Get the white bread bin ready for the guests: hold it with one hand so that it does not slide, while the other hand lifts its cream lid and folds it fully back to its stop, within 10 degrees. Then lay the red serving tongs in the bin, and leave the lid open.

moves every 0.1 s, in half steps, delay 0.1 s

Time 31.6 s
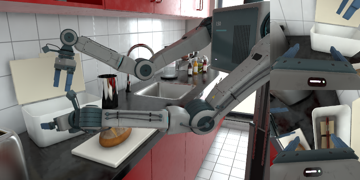C515 R414565484479596482435500576110e505551516 L419587449427528563565500576110e549578427

hold
hold
hold
hold
hold
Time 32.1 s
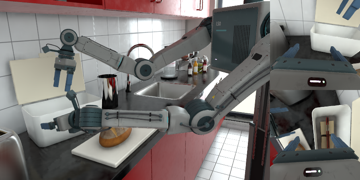C515 R414565484479596482435500576110e505551516 L419587449427528563565500576110e549578427

hold
hold
hold
hold
hold
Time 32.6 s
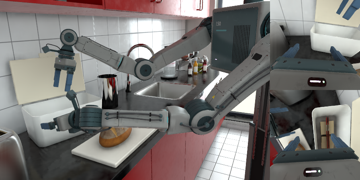C515 R414565485479596482435500576110e505551516 L419587449427528563565500576110e549578427

done
